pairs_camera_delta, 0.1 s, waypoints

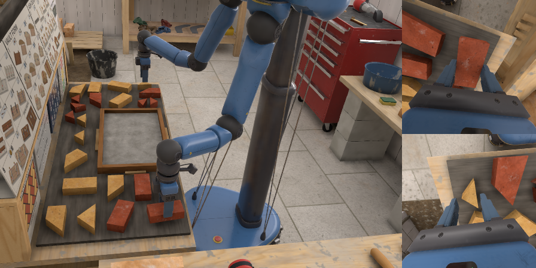R -307 -305 2065, -9 84 54, 30 54 -79, 51. L -116 238 1257, -10 83 54, 30 54 -78, 56. Base. Camera 971, 10 -83 -54

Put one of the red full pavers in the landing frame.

R: position x=+0 y=+0 z=+0 | L: position x=-14 y=-43 z=+6 rotation rx=-0.2 ry=+0.2 rz=+0.3 grip=-17 | base forward=+1 left=+0 turn_left=+0.0
